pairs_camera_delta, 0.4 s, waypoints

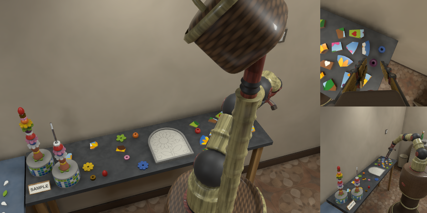R 521 42 1877, -23 56 79, 71 -46 53, 45. Base. Camera 2047, -1 -77 -64

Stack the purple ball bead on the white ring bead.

position x=-3 y=+0 z=+0 rotation rx=+0.0 ry=+0.1 rz=-0.1 | base forward=+0 left=+0 turn_left=+0.0
